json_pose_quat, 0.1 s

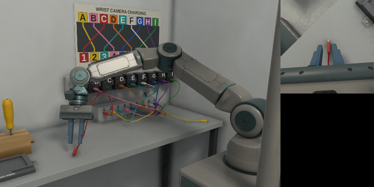R 443 449 53, -32 25 -92, 61 79 0, 22. Camera -347 766 401, 78 -59 -21, -60 -80 2
{"arm": {"position": [0.443, 0.449, 0.053], "rotation": [0.194, -0.314, -0.927, -0.067], "gripper": 0.022}}

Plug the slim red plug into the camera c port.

{"arm": {"position": [0.444, 0.449, 0.049], "rotation": [0.195, -0.310, -0.928, -0.067]}}
